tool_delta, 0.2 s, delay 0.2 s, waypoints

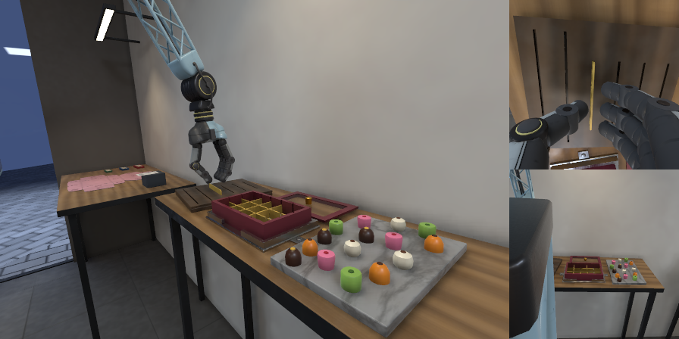R -142 161 803, 7 100 4, 88 -8 46, 15, tips 0 -20 176, 30 18 178, 0 18 178, -30 18 178. Camera 232, -1 18 98, 100 6 0

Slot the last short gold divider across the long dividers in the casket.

R499499511500500499501t500500500i500500500m500500500r500500500
